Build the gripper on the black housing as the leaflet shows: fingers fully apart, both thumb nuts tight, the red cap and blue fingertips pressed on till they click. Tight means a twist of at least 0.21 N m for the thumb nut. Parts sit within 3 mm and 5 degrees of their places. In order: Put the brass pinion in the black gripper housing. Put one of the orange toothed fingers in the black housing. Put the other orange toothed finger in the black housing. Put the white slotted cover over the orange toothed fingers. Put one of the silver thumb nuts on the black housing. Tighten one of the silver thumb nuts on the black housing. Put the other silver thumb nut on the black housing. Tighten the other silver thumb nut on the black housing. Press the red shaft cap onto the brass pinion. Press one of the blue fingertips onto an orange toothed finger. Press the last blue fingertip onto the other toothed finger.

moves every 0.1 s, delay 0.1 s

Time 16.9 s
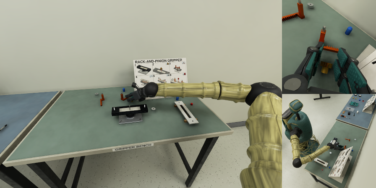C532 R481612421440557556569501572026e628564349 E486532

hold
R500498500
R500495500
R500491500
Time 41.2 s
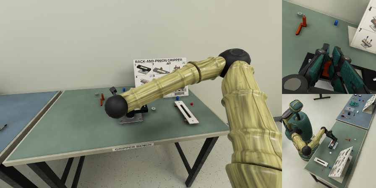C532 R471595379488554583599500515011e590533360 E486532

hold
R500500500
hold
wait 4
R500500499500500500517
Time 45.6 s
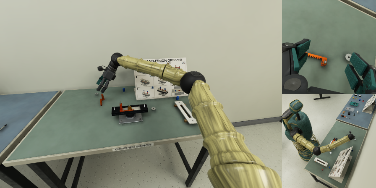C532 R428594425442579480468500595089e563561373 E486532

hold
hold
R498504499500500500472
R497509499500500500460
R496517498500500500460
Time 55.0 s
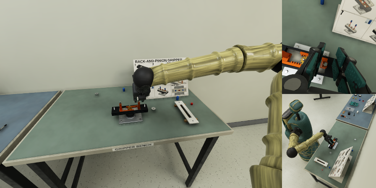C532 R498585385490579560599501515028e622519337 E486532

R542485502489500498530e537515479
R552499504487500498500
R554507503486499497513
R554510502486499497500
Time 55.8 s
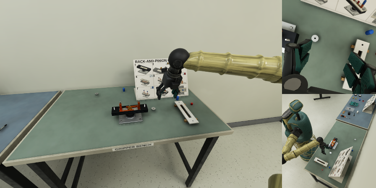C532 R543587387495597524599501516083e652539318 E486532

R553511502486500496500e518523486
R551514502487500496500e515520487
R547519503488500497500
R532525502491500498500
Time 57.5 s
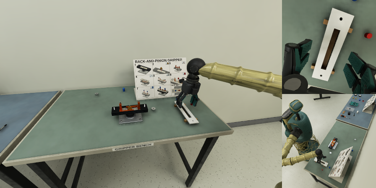C532 R570603388500600500599500517083e661553310 E486532

hold
R500505498500501500495
R501511497500501500486
R502518497500501500500
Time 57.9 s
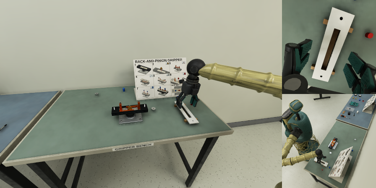C532 R570605388500600500599500516069e662554310 E486532

R502521498500501500500
R501518498500501500500
R500511499
R499505499
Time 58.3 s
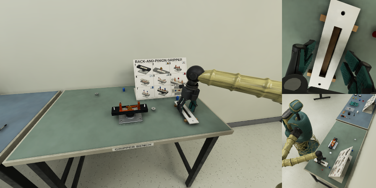C532 R571613387500600500599500515069e663556309 E486532

hold
hold
R500499500500500500460
R500499500500500500460
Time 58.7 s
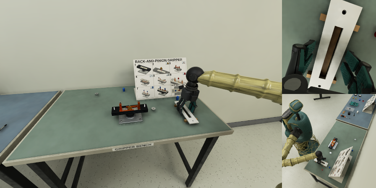C532 R571613387500600500599500515065e663556309 E486532

R499499500500500500460
R499499500500500500490
R500499500500500500490
R500496500500500500490
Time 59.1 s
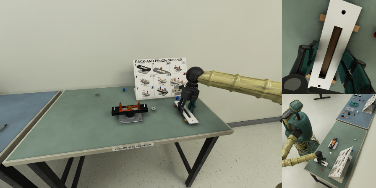C532 R571613387500600500599500515055e663556309 E486532

R499493499
R499488499
R499485500
R499487500
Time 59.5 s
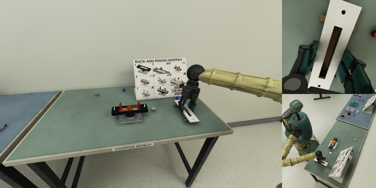C532 R571609387499600500599501514055e662555309 E486532

R499492499
hold
R500499500
hold
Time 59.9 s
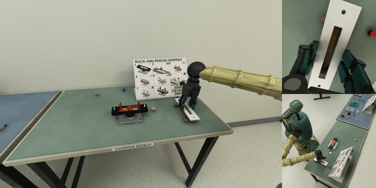C532 R571607387499600500599501515055e662554309 E486532

hold
R496496498500498499500
R491492497500495499500
R482487495500491500500
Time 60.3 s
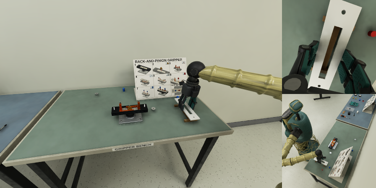C532 R569605387500600500598500518055e661553310 E486532

R474484492500487500500
R467482490500484500500e486487516
R464481490500482500500e484484517
R464481490500481501500
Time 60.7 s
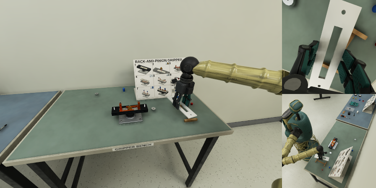C532 R556598383501600500591499541055e656546316 E486532

R464480490500481501500
R464480489500481500500
R464480490500481500500
R464480490499481501500
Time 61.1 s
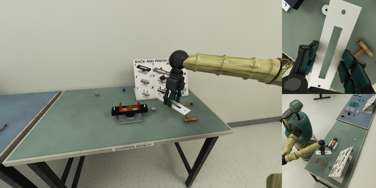C532 R540589378501600501575499566055e647537323 E486532

R464480490499482501500
R464480490500482500500
R464480489500481500500e475484516
R464480489500481500500e475486516
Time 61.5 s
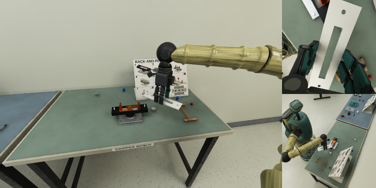C532 R524581374500600500553500585055e636528330 E486532

R464481490500481501500
R464481490500481501500
R464480490500481500500
R464481490500481500500
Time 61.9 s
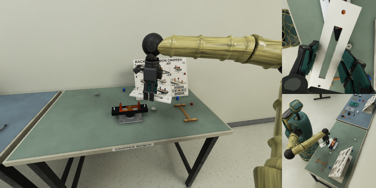C532 R508572370500600500526500597055e623521336 E486532

R464483490500481500500
R464488490499482500500
R465496490500482500500
R470513492500484501500e477504516
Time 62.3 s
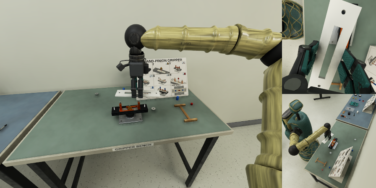C532 R492567365501600500498500600055e610515342 E486532

R477529493500487501500e483512517
R487536497500493501500
R495534498
R499524498
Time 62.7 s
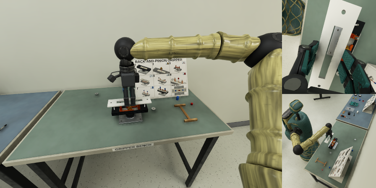C532 R485581363500600500485500599055e605520348 E486532

R501514500500500500500
R501506500
hold
hold
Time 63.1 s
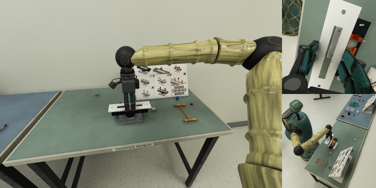C532 R486585363500600500485500599055e605522349 E486532

hold
R499500505
R498500511
R496500520
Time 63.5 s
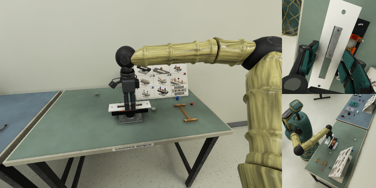C532 R485585366500600500485500599055e604522349 E486532

R495501528
R495501531501500500500
R495502529
R497508518
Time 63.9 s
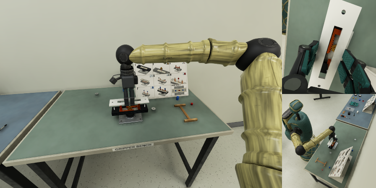C532 R483586378500600500485500599055e600524352 E486532

R499514508e499510505
R500517502
R500516500
R499513499
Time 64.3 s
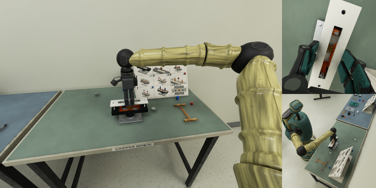C532 R483592381500600501485499599055e600527354 E486532

R499509499
hold
hold
hold
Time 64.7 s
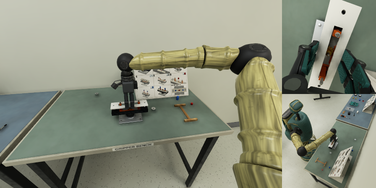C532 R483595381500600501485499599055e600528354 E486532

R500500500
R500502500
R500504499
R500505499
R500505500
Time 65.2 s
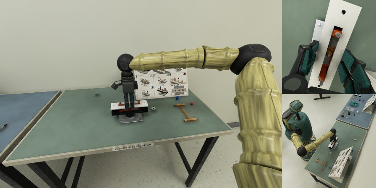C532 R483596380500600501485499599055e600528354 E486532

R500504500
R500504500
R499504499
R499505499
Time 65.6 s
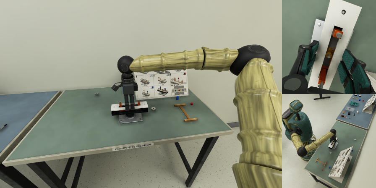C532 R483598381500600501485499599055e600529355 E486532

R500505500
R500504500
R500504500
R500504499
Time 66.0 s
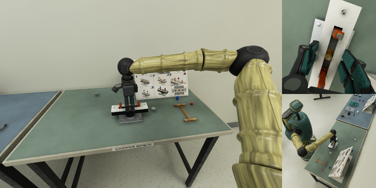C532 R483600381500600501485499599055e600530355 E486532

R500503499
R500500500500500500500
hold
hold
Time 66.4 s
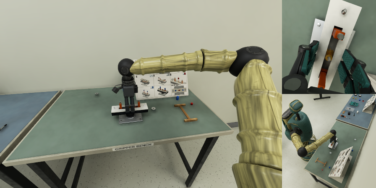C532 R483601381500600501485499599055e600530355 E486532

hold
hold
hold
R499500500500500500515
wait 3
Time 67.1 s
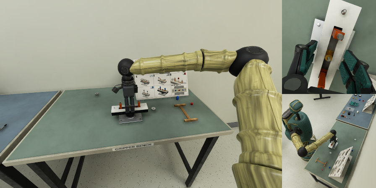C532 R483601381500600500485500599070e600530355 E486532

R500498499
R500493499
R500486501
R499476506500499500500
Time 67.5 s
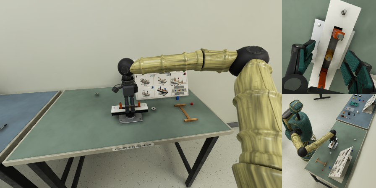C532 R483599380500600500485499599070e600529355 E486532

R497472515500496500495
R494482531500492500500
R489497544500489500495
R481506546500487500500
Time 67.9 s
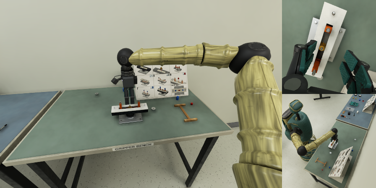C532 R481590391500600500477500597064e595528357 E486532

R472508542501487500500
R464508536501486500500
R459509532501486500500
R457510529501487500500
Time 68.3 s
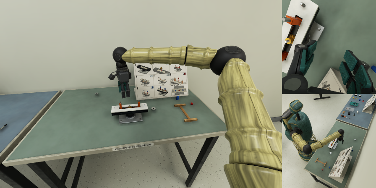C532 R469593408500600499457500590064e577532363 E486532

R455510527501487500500
R453508524502487500500
R452508523502487500500
R452508522501487500500
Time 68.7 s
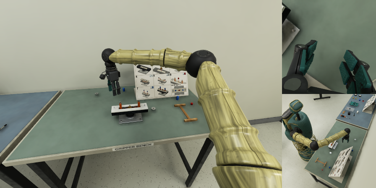C532 R449597420500600500440500580064e554537368 E486532

R452509521501488501500
R452509521501488501500
R453508521501488500500
R453508520502488500500
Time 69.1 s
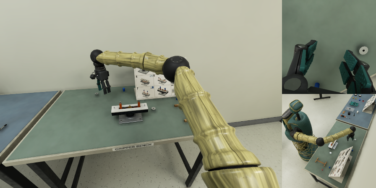C532 R428600429500600499426501568064e528545368 E486532

R455508519502488500500
R462507516502490501500
R471507512502493501500
R483507508501496500500
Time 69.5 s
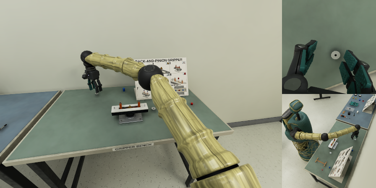C532 R411604437500600499416500555064e504553363 E486532

R492507504501498500500
R497505501
hold
hold
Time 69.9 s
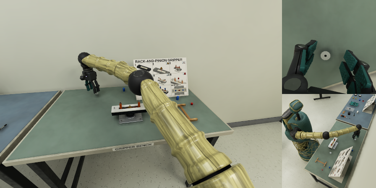C532 R408606439500600500415500553064e500554361 E486532

hold
R500500500500498500497
R501501499500496500489
R502502498500493500500
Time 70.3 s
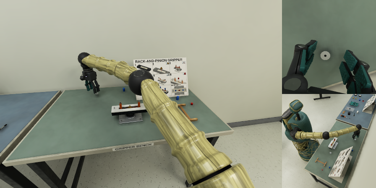C532 R408606439500600500414500551056e501554362 E486532

R503503498500491500493
R503505497500489500500
R503508497500487500494
R503513498500490500500
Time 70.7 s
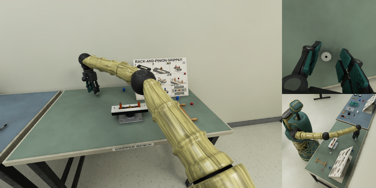C532 R409608437500600500407500537042e504555363 E486532

R501516499500493500500
R500514499
R500509499
hold
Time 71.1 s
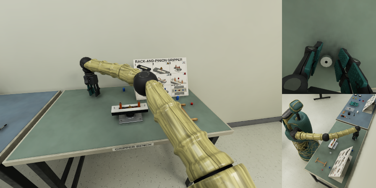C532 R410614437500600500404500529039e506557364 E486532

R500501500
R500500500500500500461
hold
hold
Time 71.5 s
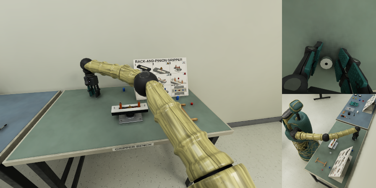C532 R410615437500600500404500529034e506558365 E486532

hold
hold
R500497500
R500493500
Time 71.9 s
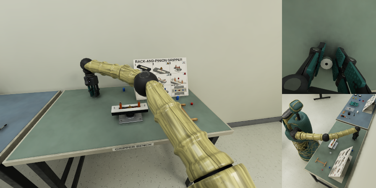C532 R410615437500600500404500529026e506558364 E486532

R500488499
R500486499
R500488500
R500492500
